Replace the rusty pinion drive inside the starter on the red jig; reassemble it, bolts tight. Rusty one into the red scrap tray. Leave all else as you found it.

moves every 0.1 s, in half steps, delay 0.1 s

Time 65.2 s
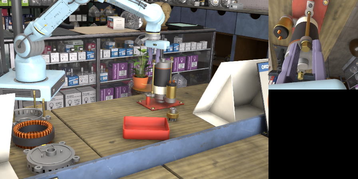C517 R522579622500600501423500564024e444505625

R511500504498608501500
R510500503500610500500
R510500500499610498500
R510500497497608500500
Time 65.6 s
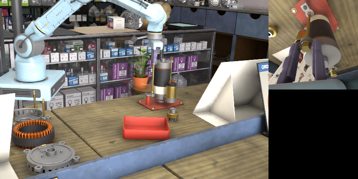C517 R524579623500600500494500600024e446505631

R510500497500608500500
R508500494500610500500
R507500489500612500500
R505500491500616500500
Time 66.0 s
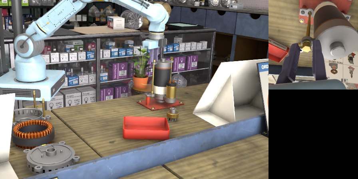C517 R526579622500600500569500573024e449506637

R505500491500616500500
R501500489500614500500e508506517
R499500488500614500500e507504515
R496500488500616500500e505504519
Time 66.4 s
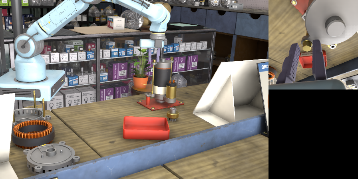C517 R527579620500600500600500495024e451508642

R494500492500614500500
R492502493500614500500
R489500493499614498500
R491500495497614500500
